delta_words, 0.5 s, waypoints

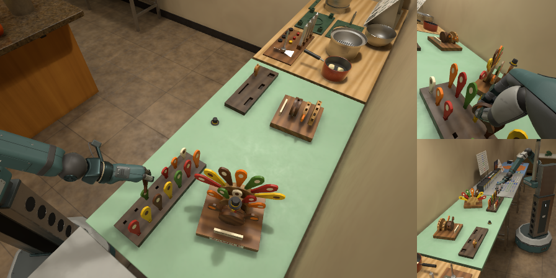R -208 752 411, 22 92 33, 97 -18 -16, 3, tips 16 38 124, 21 56 127, 4 55 126. Base. Camera 920, 1 80 60, 100 -1 0

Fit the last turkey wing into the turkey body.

R left 8 up 25 near 16 tipnear 22 ccw 19 tipleft 5 close 3t503518493i499487495m500494497 B500500500
